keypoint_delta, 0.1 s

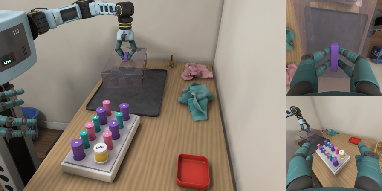R -317 359 496, 78 26 57, 54 17 -82, 112, tips 19 -66 131, 19 66 131, -19 66 131, -19 -66 131. L -88 451 1092, -1 100 -8, -100 0 8, 11, tips 19 14 129, 19 -13 130, -19 -14 130, -19 14 130. Base. Camera 682, 0 53 85, 100 1 0

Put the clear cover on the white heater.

R500500500499500500499500500 L488487434510501498488501498t500476487i500537474m500536476r500463474 B500500500
